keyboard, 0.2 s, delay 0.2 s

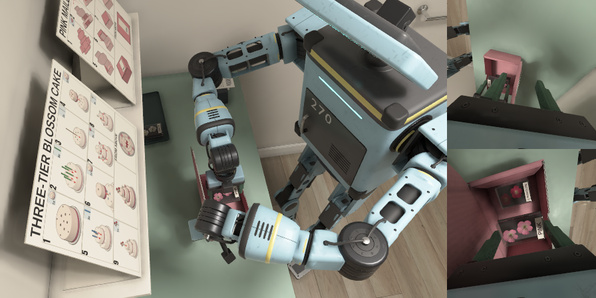R 1 1070 557, 1 100 0, 98 -1 22, 89. L -37 950 376, -6 97 25, -97 1 -25, 60. Base. Camera 1184, 0 83 56, 100 0 0

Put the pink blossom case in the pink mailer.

R> a2 f35 s3 x3
